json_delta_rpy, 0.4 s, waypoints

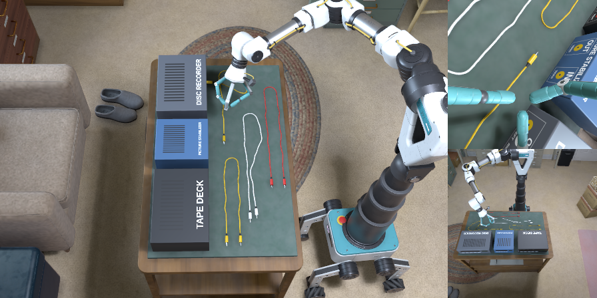R 606 -374 94, 25 41 -88, 95 9 31, 22, tips 0 -17 167, 15 8 167, -15 9 167. Base. Camera 778 775 1785, -7 -50 -86, -99 11 2

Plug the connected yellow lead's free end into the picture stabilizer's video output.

{"arm": {"position": {"x": -4.9, "y": 44.9, "z": -25.0}, "rotation": {"roll": -3.7, "pitch": 7.1, "yaw": 17.7}, "thumb": {"thumb_x": 0.0, "thumb_y": -0.1, "thumb_z": 0.1}, "index": {"index_x": 0.2, "index_y": 0.2, "index_z": 0.1}, "middle": {"middle_x": -0.2, "middle_y": -0.7, "middle_z": 0.1}}, "base": {"forward": 0.0, "left": 0.1, "turn_left": 0.0}}
